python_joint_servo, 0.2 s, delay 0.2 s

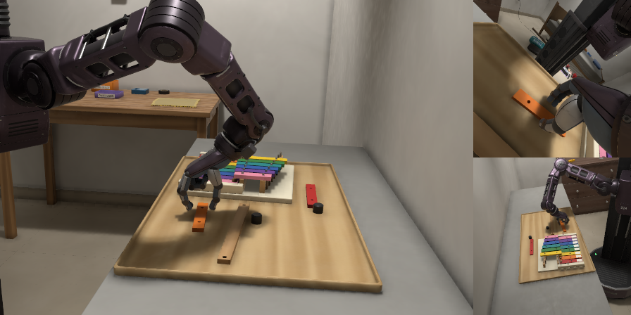R joints 8 115 -47 108 138 -74 -140, 211 -410 38, 0 0 -100, -55 84 0, 32, tips 13 17 104, 20 62 105, 5 61 106, -9 34 55, -18 33 50. Torso joints 542. Base. Camera -532 -981 401, 80 53 -27, 56 -83 4
arm.servo_j([0.139, 1.999, -0.822, 1.884, 2.408, -1.285, -2.440])
arm.gripper.move(0.032)
arm.move_thumb(0.013, 0.017, 0.104)
arm.move_index(0.020, 0.062, 0.105)
arm.move_middle(0.005, 0.061, 0.106)
arm.move_ring(-0.009, 0.034, 0.055)
arm.move_little(-0.018, 0.033, 0.050)
torso.move(0.542)
base.move(0.000, 0.000, 0.000)

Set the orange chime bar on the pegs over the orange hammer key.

arm.servo_j([0.123, 1.951, -0.829, 1.866, 2.373, -1.260, -2.434])
arm.gripper.move(0.033)
arm.move_thumb(0.013, 0.016, 0.104)
arm.move_middle(0.005, 0.062, 0.106)
